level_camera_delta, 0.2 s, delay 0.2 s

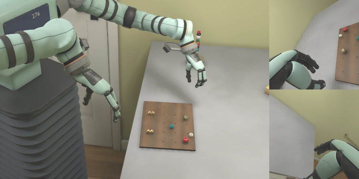R -81 566 681, 0 100 0, 84 0 -55, 81, tips 13 -10 103, 18 89 104, 3 90 105. L 227 773 1091, -4 100 -4, -67 1 74, 27, tips 13 -20 104, 20 -60 105, 5 -59 105. Base. Camera 875, 0 60 80, 100 0 0

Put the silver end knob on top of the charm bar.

R500500500500500500500 L485537419504514496501t500501500i500500500m500500500 B500500500
